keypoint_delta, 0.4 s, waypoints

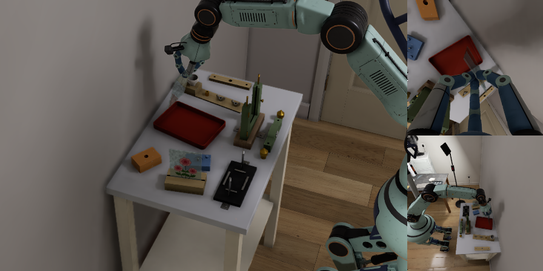R -36 1109 1478, -28 95 17, 3 -17 98, 0, tips 0 -7 145, 9 5 147, -6 2 145. Base. Camera 1315, 1 68 74, 100 -1 0

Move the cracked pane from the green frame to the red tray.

R499587494471489512475484521t500511494i483490489m515493490 B500500500
